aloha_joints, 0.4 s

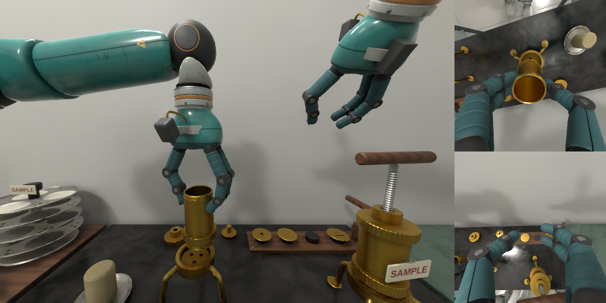R joints 125 61 -99 116 71 -55 165, 536 -68 317, 66 21 -72, 31 -95 1, 35, tips 0 -26 145, 12 25 147, -12 25 147. L joints 80 56 -57 112 -91 98 161, 418 149 177, 0 -1 -100, 2 100 -1, 41, tips 0 29 145, 12 -29 146, -12 -29 146. Torso joints 478. Camera 197 27 292, 95 29 -14, 29 -96 0
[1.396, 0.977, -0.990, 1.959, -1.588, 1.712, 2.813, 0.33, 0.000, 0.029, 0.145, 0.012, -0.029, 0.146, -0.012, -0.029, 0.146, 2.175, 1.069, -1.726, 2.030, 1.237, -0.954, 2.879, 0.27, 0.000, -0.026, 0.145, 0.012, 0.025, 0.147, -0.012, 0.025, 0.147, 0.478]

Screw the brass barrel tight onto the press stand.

[1.382, 0.992, -0.990, 2.001, -1.598, 1.704, 2.836, 0.21, 0.000, 0.005, 0.136, 0.012, -0.009, 0.141, -0.012, -0.010, 0.141, 2.174, 1.068, -1.727, 2.030, 1.236, -0.954, 2.880, 0.27, 0.000, -0.026, 0.146, 0.012, 0.025, 0.147, -0.012, 0.025, 0.147, 0.478]
